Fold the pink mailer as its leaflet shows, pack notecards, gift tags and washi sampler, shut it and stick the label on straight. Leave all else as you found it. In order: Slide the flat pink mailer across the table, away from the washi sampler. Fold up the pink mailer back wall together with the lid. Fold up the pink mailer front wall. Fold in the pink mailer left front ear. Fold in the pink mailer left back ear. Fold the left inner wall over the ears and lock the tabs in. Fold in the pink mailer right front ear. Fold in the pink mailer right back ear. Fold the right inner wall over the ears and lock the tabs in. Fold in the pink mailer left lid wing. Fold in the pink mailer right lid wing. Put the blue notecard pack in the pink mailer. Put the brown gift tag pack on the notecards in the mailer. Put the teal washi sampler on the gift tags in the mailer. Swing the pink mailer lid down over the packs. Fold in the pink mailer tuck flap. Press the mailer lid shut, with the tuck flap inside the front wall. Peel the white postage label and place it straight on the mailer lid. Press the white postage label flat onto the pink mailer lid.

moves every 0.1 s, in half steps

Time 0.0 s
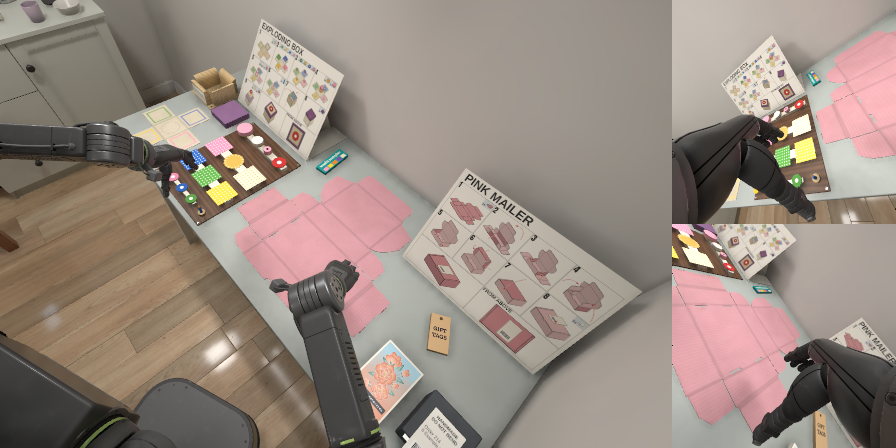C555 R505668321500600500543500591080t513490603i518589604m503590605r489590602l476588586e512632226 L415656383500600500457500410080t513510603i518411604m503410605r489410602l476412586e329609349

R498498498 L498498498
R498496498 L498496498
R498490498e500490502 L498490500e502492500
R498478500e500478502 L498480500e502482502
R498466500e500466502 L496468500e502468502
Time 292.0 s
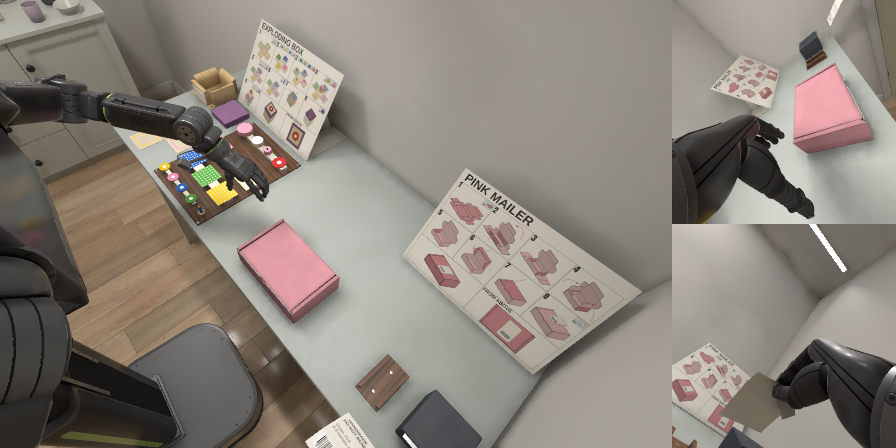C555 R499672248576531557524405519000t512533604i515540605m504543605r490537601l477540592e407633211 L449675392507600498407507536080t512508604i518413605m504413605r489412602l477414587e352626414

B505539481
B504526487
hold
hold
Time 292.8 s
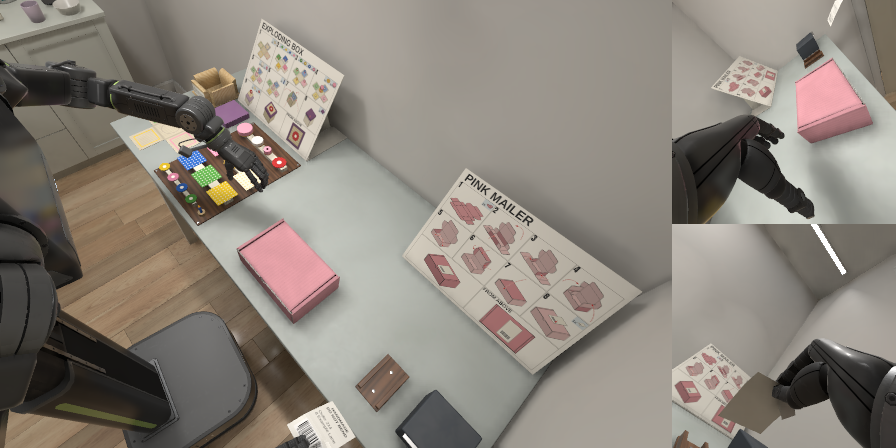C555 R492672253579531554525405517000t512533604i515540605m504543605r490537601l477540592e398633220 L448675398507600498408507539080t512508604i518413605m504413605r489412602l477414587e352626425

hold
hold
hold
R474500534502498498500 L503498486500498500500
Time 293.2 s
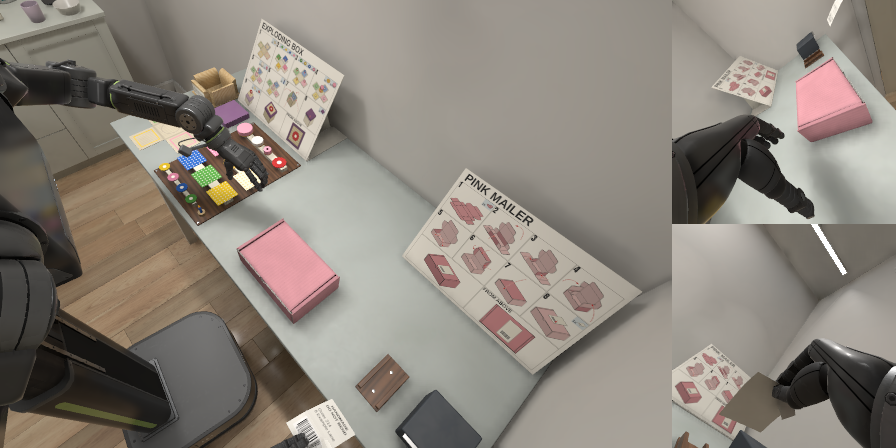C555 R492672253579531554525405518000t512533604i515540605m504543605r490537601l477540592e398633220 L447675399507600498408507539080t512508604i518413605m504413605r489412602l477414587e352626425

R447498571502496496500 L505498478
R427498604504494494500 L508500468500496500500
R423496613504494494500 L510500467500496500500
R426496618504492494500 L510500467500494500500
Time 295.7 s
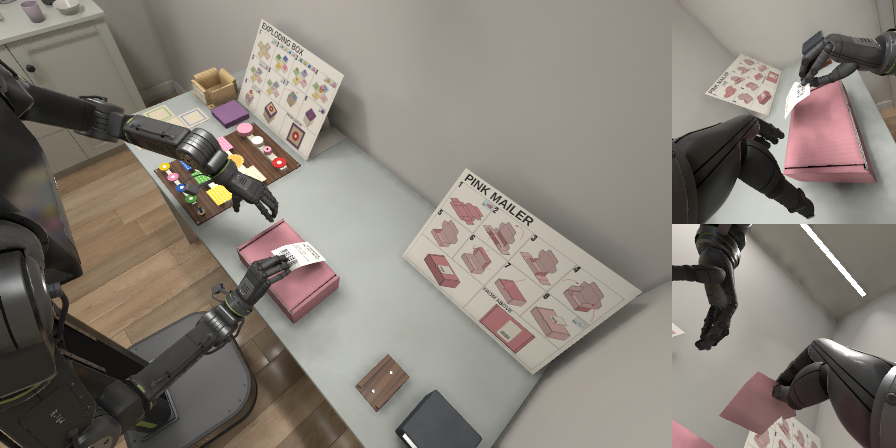C555 R477674341574518565513402511000t512533604i515540605m504543604r490537601l477540592e408656253 L457675373506600498404507528080t512508604i518413605m504413605r489412602l477414587e365640413

R500500498 L500500498
hold
hold
Rm500496498
R498498498
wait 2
R494516500508496506500
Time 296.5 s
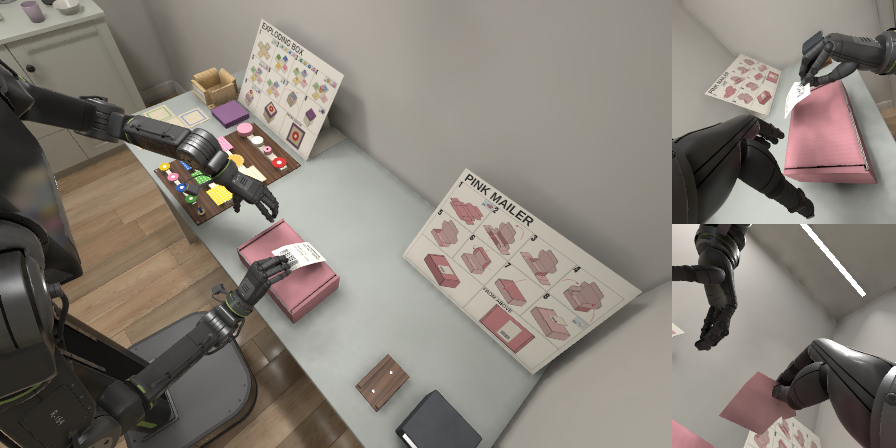C555 R477674341574518565513402511000t512533604i515540605m504543604r490537601l477540592e408656253 L457675373506600498404507528080t512508604i518413605m504413605r489412602l477414587e365640413

R490532501513492511500
R486542499513492511500
R486544495
R489540491
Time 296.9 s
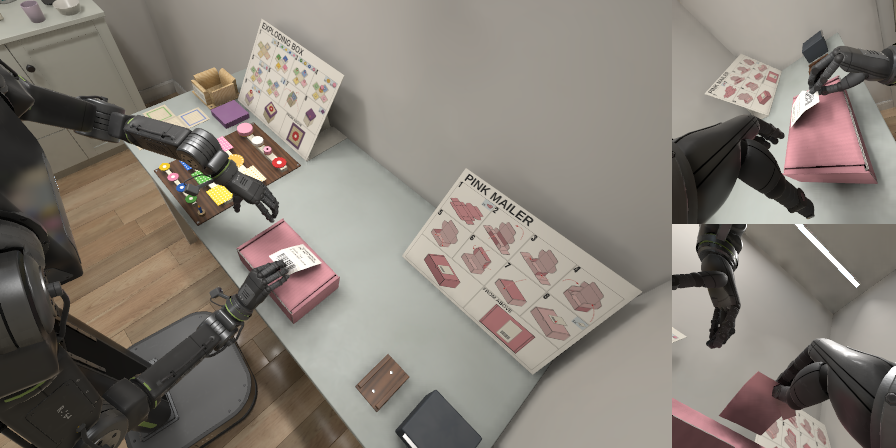C555 R475681341570517569518402506000t512533604i515540605m504543604r490537601l477540592e410657255 L457675373506600498404507528080t512508604i518413605m504413605r489412602l477414587e365640413

R489538491
R491534491
R491530491
hold
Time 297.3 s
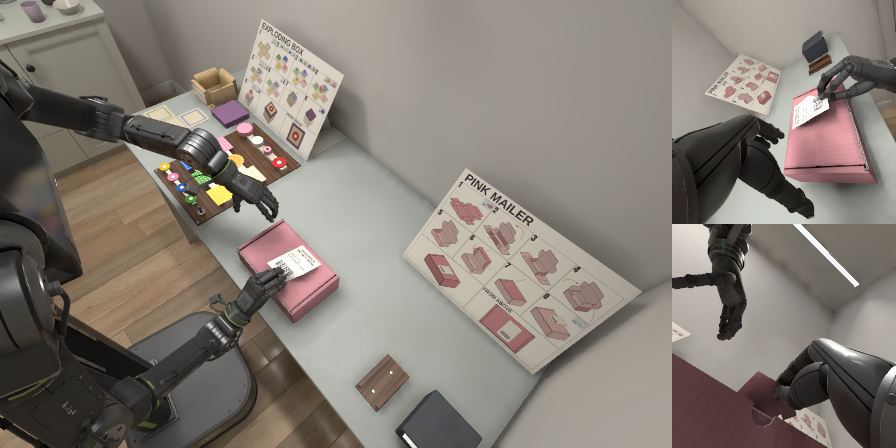C555 R473687340570517569518402506000t512533604i515540605m504543604r490537601l477540592e411657257 L457675373506600498404507528080t512508604i518413605m504413605r489412602l477414587e365640413

R496508496
hold
hold
hold
R496500500 L523502483502510506500
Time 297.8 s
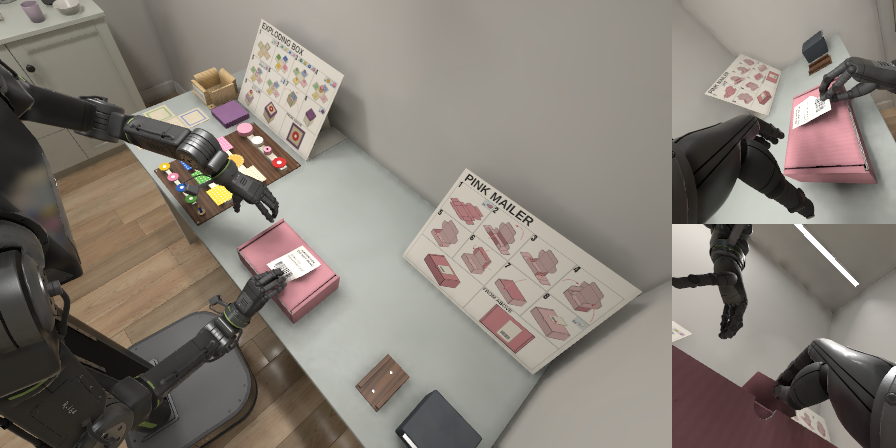C555 R473688339570517569519402506000t512533604i515540605m504543604r490537601l477540592e411657257 L457675373506600498404507528080t512508604i518413605m504413605r489412602l477414587e365640413

R496500502 L550508469505522512500
R494500502 L575516453507530516500
R496500502m500497498 L582526443507532516500
R494500500 L576534441505524510500
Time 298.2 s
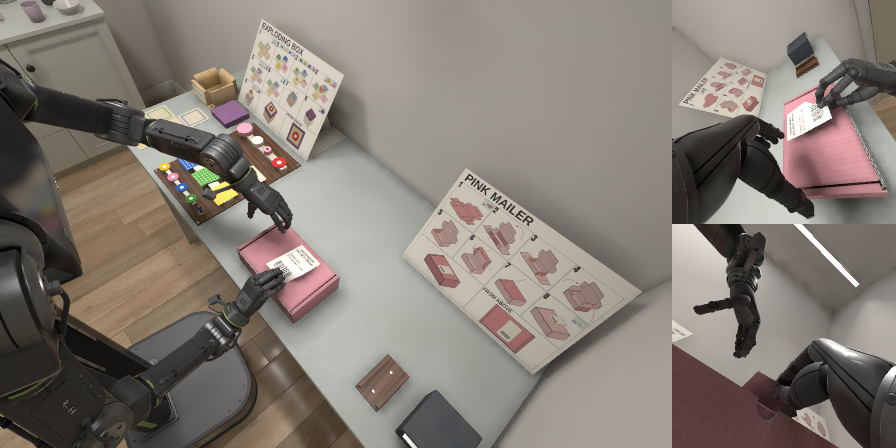C555 R473688340570517569519402506000t512533604i515540605m504543604r490537601l477540592e411657257 L467678367498600501409498541080t512508604i518413605m504413605r489412602l477414587e380640409

R492498501 L562540442504514506500
L543542451
L530540462
R496498500 L517530477500500498500
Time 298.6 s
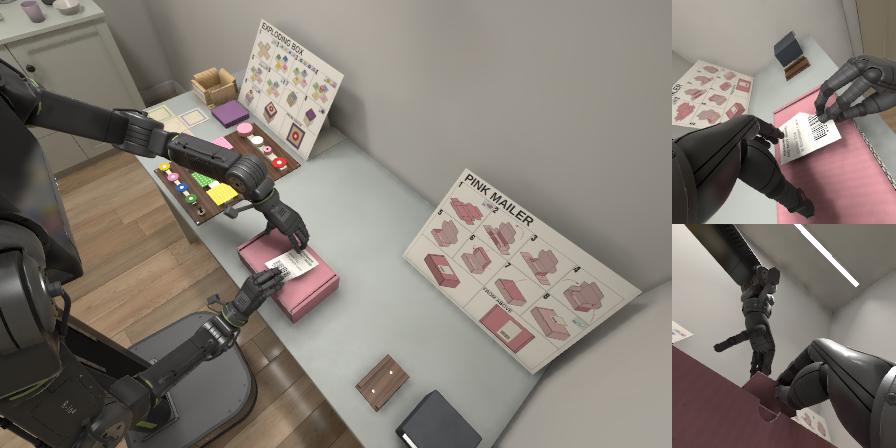C555 R472688340570517569519402506000t512533604i515540605m504543604r490537601l477540592e410657257 L476685359495600502412494547080t512508604i518413605m504413605r489412602l477414587e391641401

hold
hold
hold
hold
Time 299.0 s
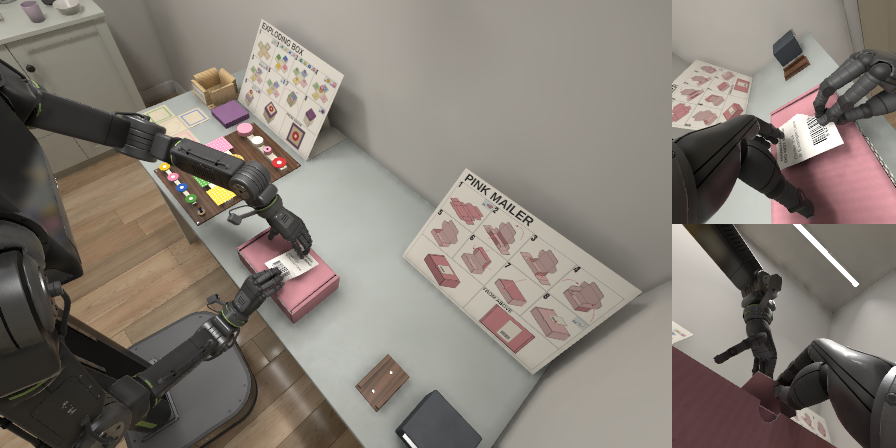C555 R472688340570517569519402506000t512533604i515540605m504543604r490537601l477540592e410657257 L477687358495600502412495547080t512508604i518413605m504413605r489412602l477414587e392641399

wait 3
L496498500
hold
hold
L498498500
hold
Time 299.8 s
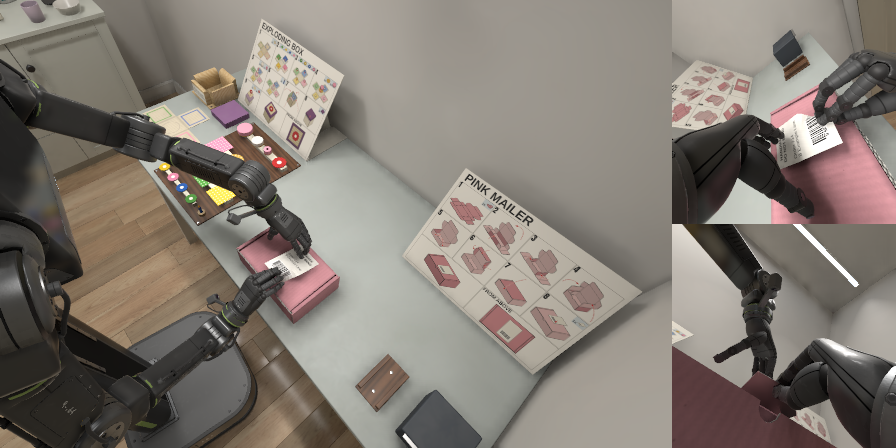C555 R472688340570517569519402506000t512533604i515540605m504543604r490537601l477540592e410657257 L477687358495600502412495547080t512508604i518413605m504413605r489412602l477414587e392641400

hold
R498500500500502500500 L500508498
R498500502500504500500 L502518496
L502526496
L500526498
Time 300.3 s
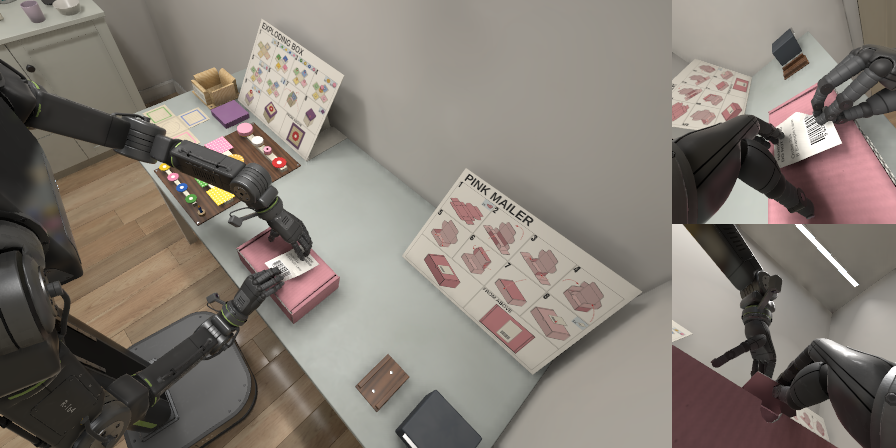C555 R472688340571517568519402505000t512533604i515540605m504543604r490537601l477540592e410657258 L478689357495600502412495547080t512508604i518413605m504413605r489412602l477414587e392642399

L498524498
Ri501491496m500497499 L498522498
L498516500
hold
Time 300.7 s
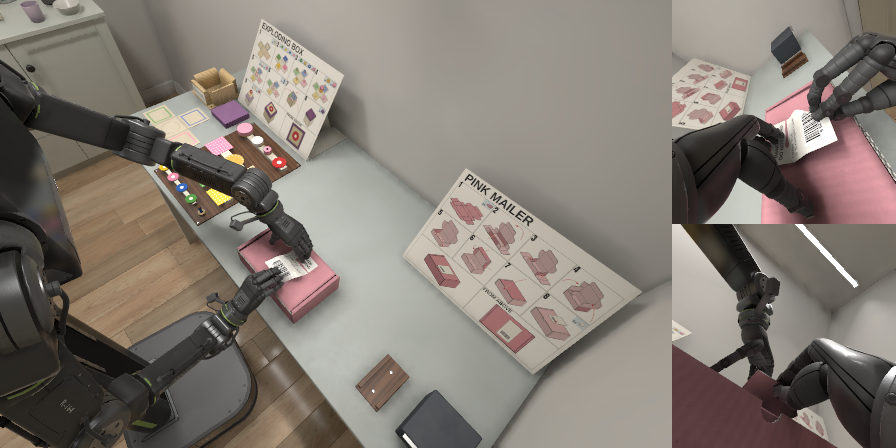C555 R472688340571517568519402505000t512533604i516540605m503543604r490537601l477540592e410657258 L478692357497600502412496547080t512508604i518413605m503413604r489412602l477414587e392642398

Lm500499501
hold
Lm499499502
hold
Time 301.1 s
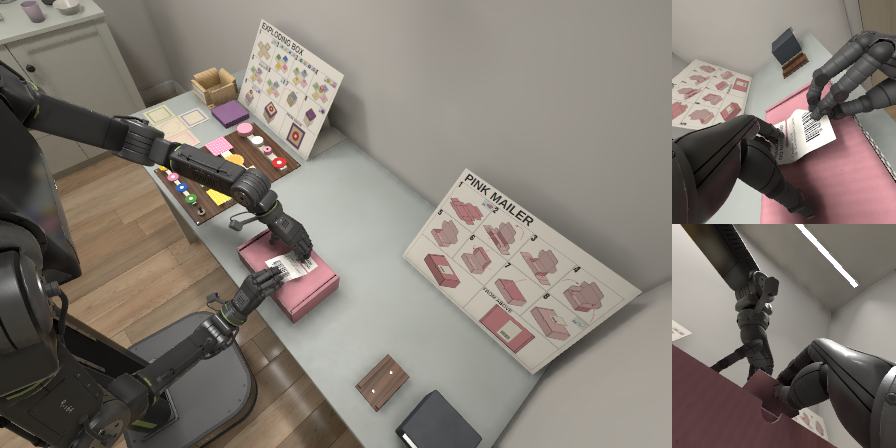C555 R472688340571517568519402505000t512534604i516541605m503543604r490537601l477540592e410657258 L478692357498600502412497547080t512508604i518413605m504413604r489412602l477414587e391643398

R498498498t502508497i501494498m500499499 Lm499498502
R500496494t500501500i500499500m500499500
R503494492t500499500i500501500m500501500r500501500l500501500
R503492490t500498500i499502500m500502500r500502500l500502500
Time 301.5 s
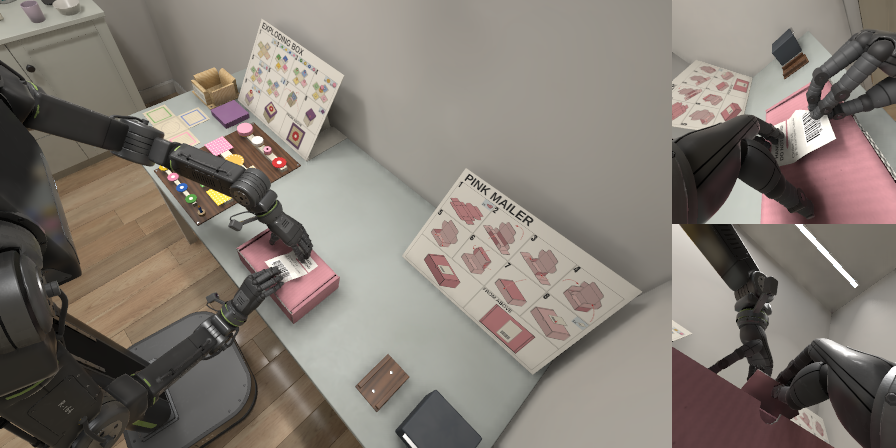C555 R472687340571517568519402505000t513532604i516542605m503543605r490537601l477540592e409657258 L478692357498600502412497547080t512508604i518413605m503413605r489412602l477414587e391643398

R503494490t499499499i499504500m500503500r500503500l500503500 Lm499497501
Rt499499499i499508501m500504500r500504500l500504500
Rt499496499i500512501m500507500r500508500l500511501
Rt499495500i501512501m500507501r500512501l500510500
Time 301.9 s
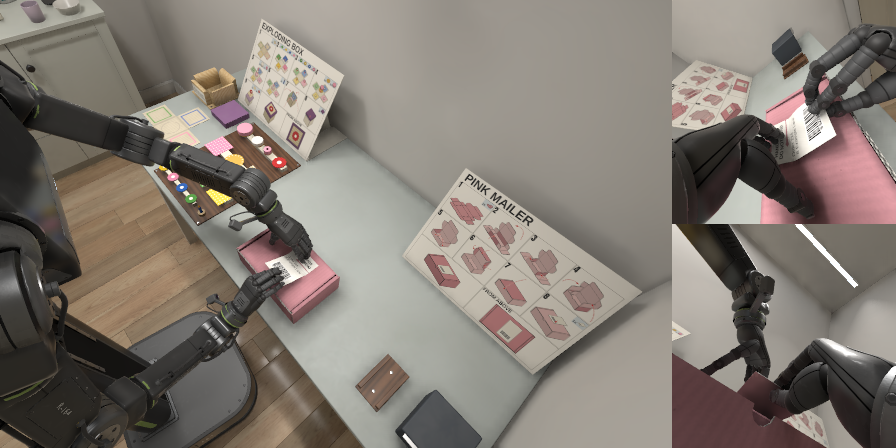C555 R472687339571517568519402505007t513527604i515545606m503548604r490541601l477546592e409657257 L478692357498600502412497547080t512508604i518413605m504413605r489412602l477414587e391643398

Ri502510500l500507500
Rt499497500i502504499r500508501l500504499
Rl500503499
hold
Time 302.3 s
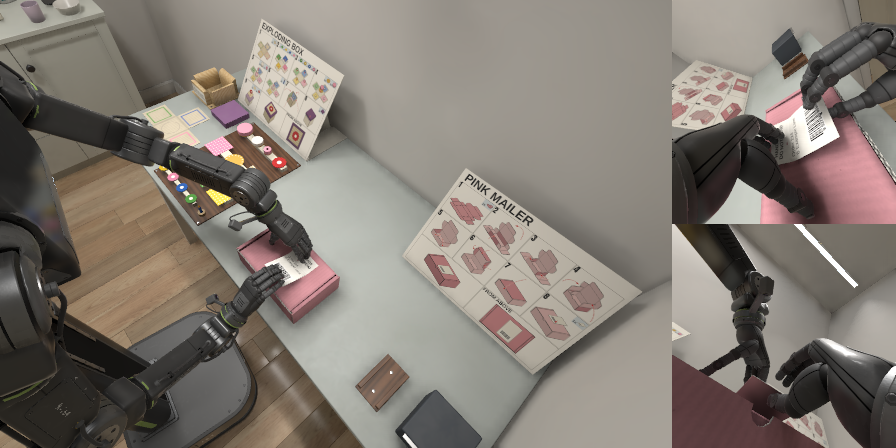C555 R472687339571517568519402505018t513522604i517553605m503553605r490553602l477554592e409657256 L478692357498600502412497547080t512508604i518413605m503413605r489412602l477414587e391643398

R500500498
R496500494t499501500
R491502487
R483500479t499503499
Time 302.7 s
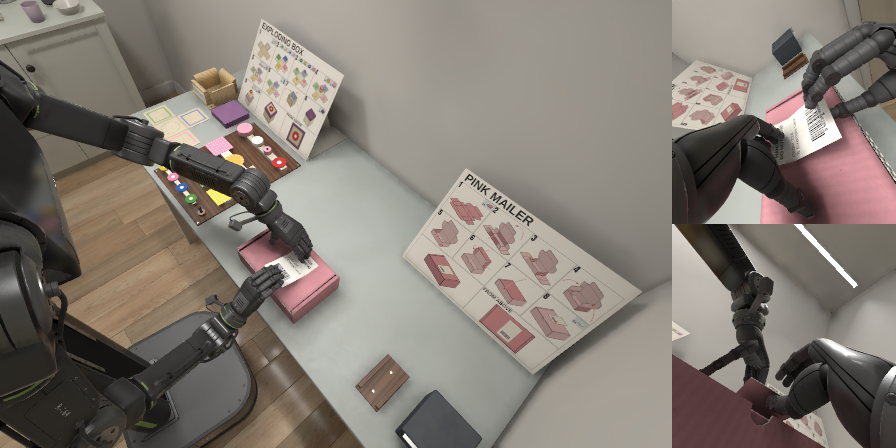C555 R471687338571517568519402505021t513519605i517553605m503553605r490553602l477555591e409657256 L478692357498600502412498547080t512508604i518413605m503413605r489412602l477414587e391643398

R476498472t499505499 L498512500m499497501
R466496466t500506499
R458494463t501507499
R470496474
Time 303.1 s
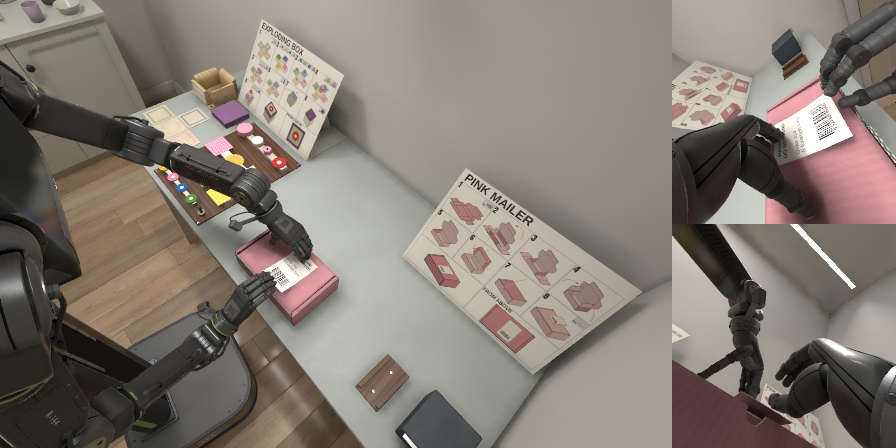C555 R467686333571517568519402505016t512524604i517553605m503553605r490553602l477555591e406655252 L478692357498600502412498547080t512508604i518413605m503410605r489412602l477414587e391643398

Lm499501502
hold
Lm500502502
Lm500502501
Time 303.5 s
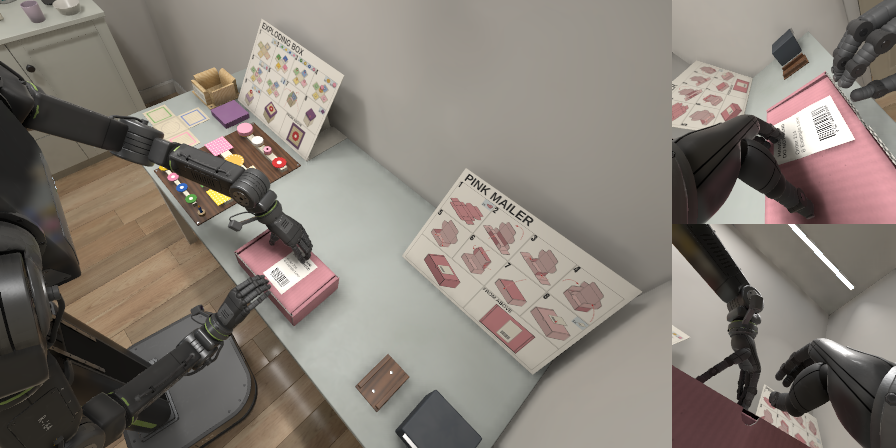C555 R465686332571517568519402505014t512525604i517553605m503553605r490553602l477555591e404654250 L478692357498600502412498547080t512508604i518413605m503410605r489412602l477414587e391643398

Lm500503501
hold
Lm500504501
R502500502
hold
Lm500505502
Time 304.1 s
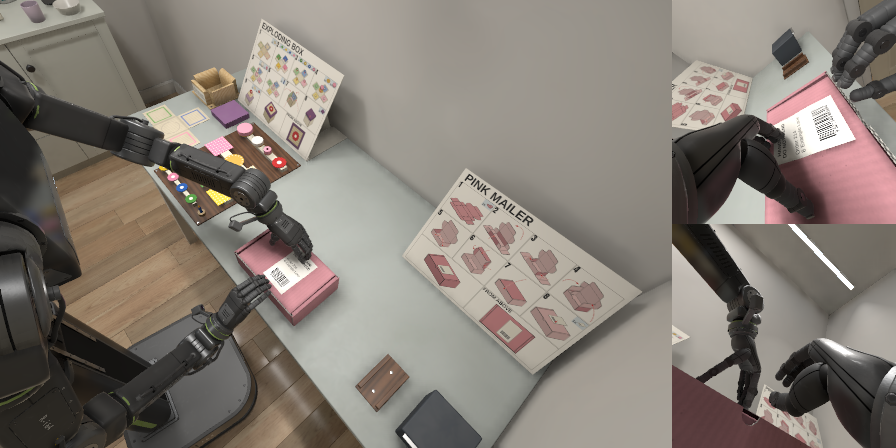C555 R465686332571517568519402505014t512525604i517553605m503553605r490553602l477555591e404654250 L478692357498600502412498547080t512508604i518413605m503410605r489412602l477414587e391643398

hold
hold
R483510485490498505500 Lm500506502
R466522470477498511500
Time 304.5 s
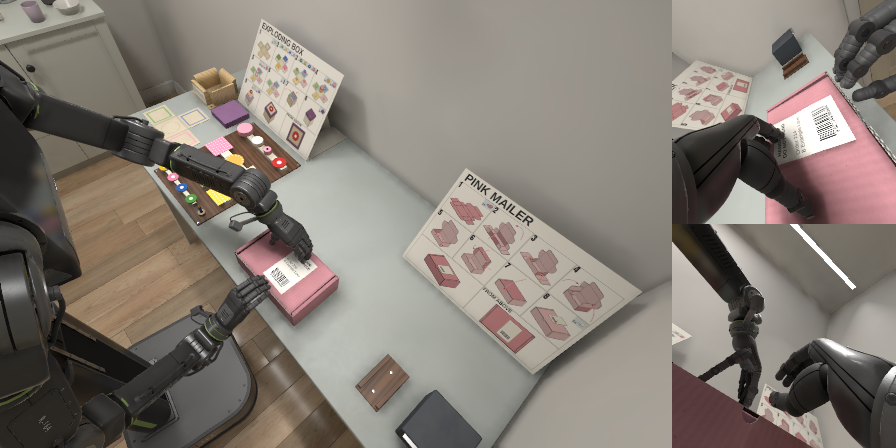C555 R464687331571520568520402508014t512525604i517553605m503553605r490553602l477555591e404654250 L478692357498600502412498547080t512508604i518413605m504411605r489412602l477414587e391643398

R456532463467496516500
R464536470463496520500 Lm499507502
R479538485462498524500
R492538495464500530500
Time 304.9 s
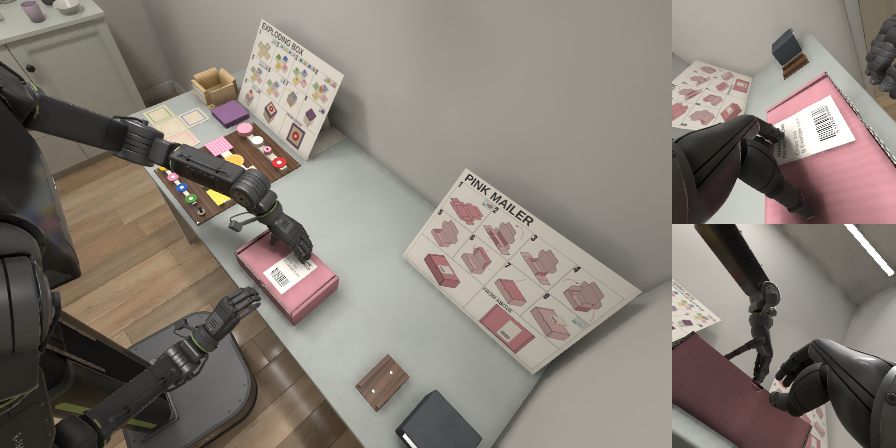C555 R458694326566542562531409529014t512526604i517553605m503553605r490553602l477555591e398649242 L478692357498600502412498547080t512508604i518413605m503411605r489412602l477414587e391643398

R502538502466500532500 Lm500508502
R506538506470500532500
R511536511476500525500
R513532515485500517500 Lm500509502
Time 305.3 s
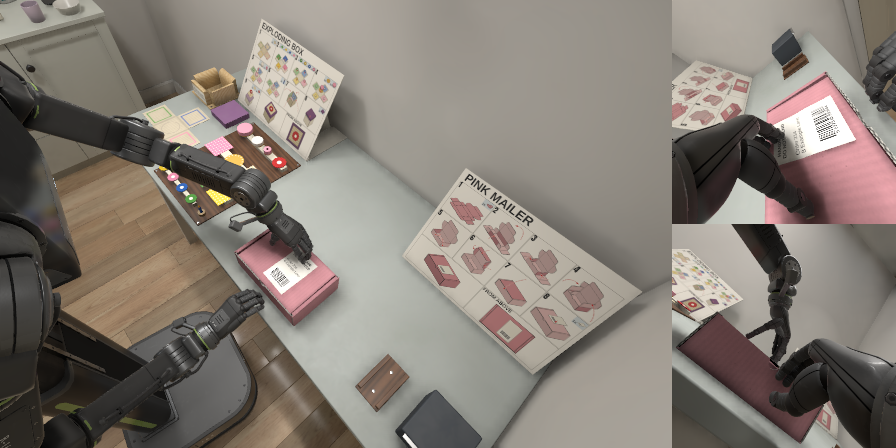C555 R459701327557562554545421543014t512526604i517553605m503553605r490553602l477555591e394648241 L478692357498600502412498547080t512508604i518413605m503411605r489412602l477414587e391643398

R519524517
R521516519 Lm501509502
R515508515
Lm501510502
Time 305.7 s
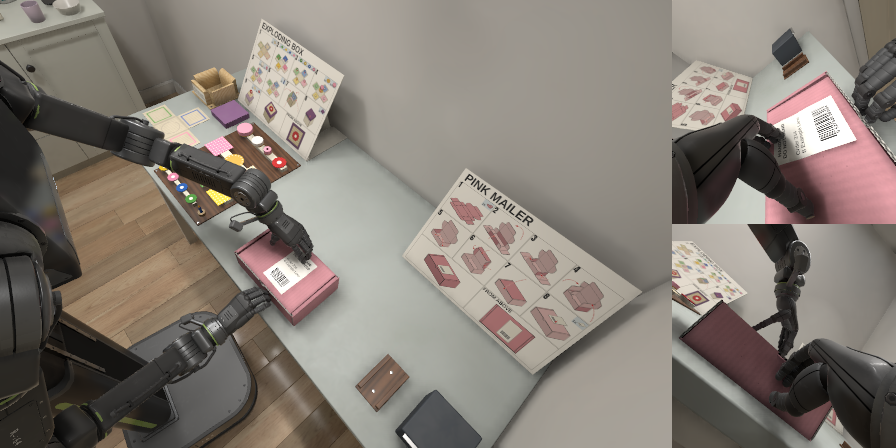C555 R462704330556564552547423544014t512526604i517553605m503553605r490553602l477555591e396650244 L478692357498600502412498547080t512508604i518413605m504411605r489412602l477414587e391643398

hold
hold
Rm500501500 L488510495
L475510482
L462510472m500511503
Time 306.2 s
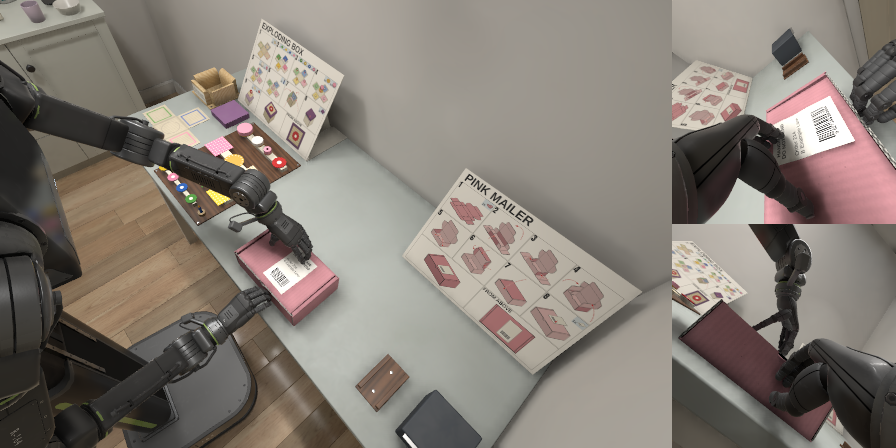C555 R462704330556564552547423544014t512526604i517553605m503552605r490553602l477555591e396650245 L477692356498600502412497547080t512508604i518413605m502412605r489412602l477414587e391643398

L454510463
L450510461m502509502
Rm500502500 L450510461502502506500
Rm500502501 L451510459m503507501
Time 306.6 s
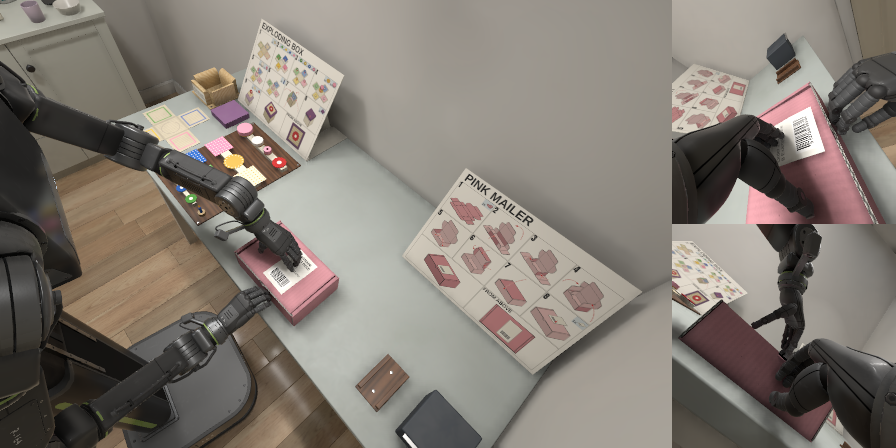C555 R462704330556564552547423544014t512526604i517553605m503552605r490553602l477555591e396650245 L471692350498600502411498546080t512508604i518413605m501415606r489412602l477414587e386646397

Rm500503501 L451510459m504506501
L451510459m504505501
L452508461m504503501
L460506467m503501501
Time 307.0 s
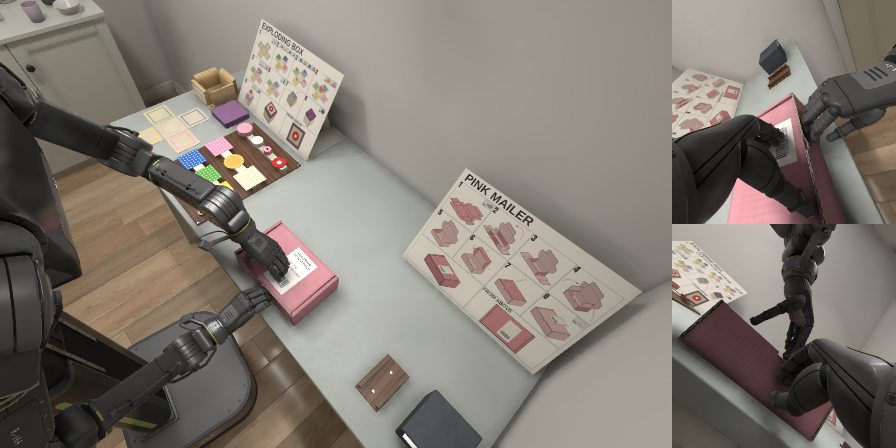C555 R462704330556564552547423544014t512526604i517553605m503552605r490553602l477555591e396650245 L463692343497600502412497547080t512508604i518413605m503417606r489412602l477414587e382648395

L473506478m502500501
Lm502499500
Rm501503501
Lm501498500
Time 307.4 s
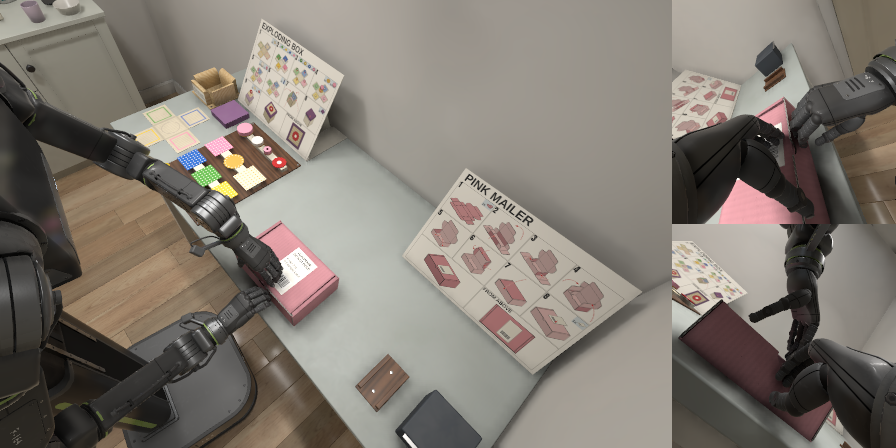C555 R462704330556564552547423544014t512526604i517553605m504552605r490553602l477555591e396650245 L460692341497600502412496547080t512508604i518413605m504416606r489412602l477414587e380649394

Lm501498500
Rm500504501 L498506500m501497500
Lm501497500
R498500500t500496500i500504500m500508501r500504500l500504500 L498502500m501496500
R489496489t500491500i500509500m500514501r500510500l500510500 L498484500
R477488477t500485500i500514500m500520500r500513500l499514500 L498460506500498502500m501495500
R468470466t500482500i500517500m500525498r500515500l500517500 L494440536498492498500m500498500
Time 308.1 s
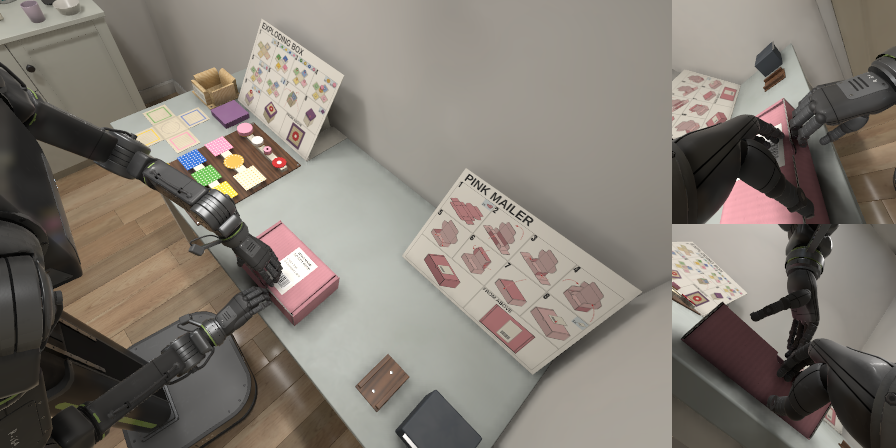C555 R461703328556564552547424544032t512518604i518561605m504565606r490562602l477564592e395649243 L460690341496600502412495547080t512508604i518413605m505412606r489412602l477414587e381649394

R467452458502498498500t500484500i500515500m500514499r500513500l500514499 L483434571496486494500m499500500
R477432456m500505500r500511500 L475440605495480490500
R491420457502500496500m500498501e482454443 L472450622493476488500m499501500
R505414460504500496500e485454447 L476458631495472488500
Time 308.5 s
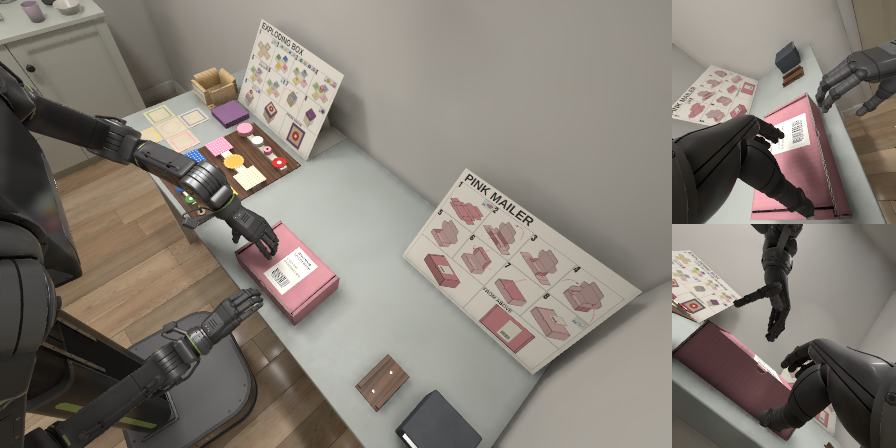C555 R457693321556564553546423544061t512503604i518575605m504578605r490576602l477577591e390642235 L457680355501600499408501538080t512508604i518413605m504412605r489412602l477414587e373646404

R512416465504500496500e491460453 L482462627497470490500
R514438475504500496500l500499500 L488474589498478494500
L493486548500488496500
hold
